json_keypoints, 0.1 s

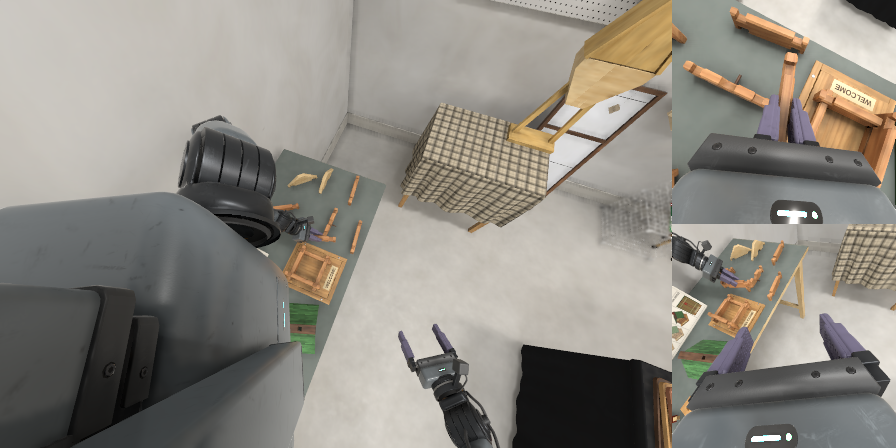R 395 -29 334, -8 81 -58, 100 6 -5, 94. L 123 371 100, 63 -13 -77, -21 -98 -1, 17. Base. Camera 166 56 1044, 4 36 -93, 99 -11 0
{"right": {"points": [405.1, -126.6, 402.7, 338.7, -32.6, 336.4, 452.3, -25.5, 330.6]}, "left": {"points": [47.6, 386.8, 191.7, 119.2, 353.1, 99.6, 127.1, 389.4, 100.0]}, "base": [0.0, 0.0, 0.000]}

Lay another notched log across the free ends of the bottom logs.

{"right": {"points": [405.1, -126.6, 402.8, 338.7, -32.6, 336.5, 452.3, -25.6, 330.7]}, "left": {"points": [35.0, 356.0, 189.7, 102.3, 317.1, 97.7, 110.2, 335.6, 97.9]}, "base": [0.1, -0.1, 0.000]}
